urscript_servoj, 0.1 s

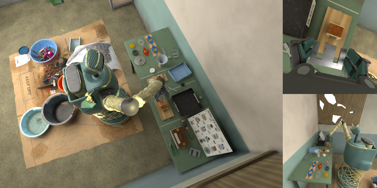R joints 162 27 13 128 118 60 134, 563 -331 128, 2 -36 -93, -100 -9 1, 97. Torso joints 486. Base. Camera 267 -707 1648, 7 30 -95, 95 -32 -3
servoj([2.8269, 0.4648, 0.2286, 2.2370, 2.0530, 1.0556, 2.3416])
rq_move(33)
set_torso([0.486])
set_base([0.000, 0.000, 0.0000])

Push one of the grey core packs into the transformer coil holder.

servoj([2.7883, 0.4557, 0.1887, 2.2632, 2.0009, 1.0011, 2.4047])
rq_move(67)
